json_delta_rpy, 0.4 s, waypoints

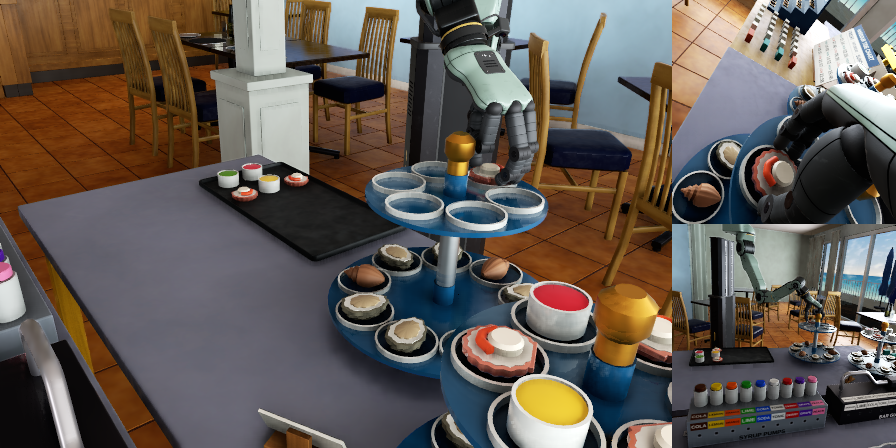R 683 -190 248, 0 0 -100, 95 32 0, 54, tips 19 19 149, 31 92 150, 8 92 150, -13 49 73. Base. Camera 1436 -491 517, -90 9 -43, 10 100 1

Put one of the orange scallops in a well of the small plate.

{"arm": {"position": {"x": -6.2, "y": -3.6, "z": 20.8}, "grip": 0.62, "thumb": {"thumb_x": 0.0, "thumb_y": -9.8, "thumb_z": 0.0}, "index": {"index_x": 0.0, "index_y": 10.9, "index_z": 0.0}, "middle": {"middle_x": 0.0, "middle_y": 10.0, "middle_z": 0.0}, "ring": {"ring_x": 0.0, "ring_y": -1.0, "ring_z": 4.0}}}
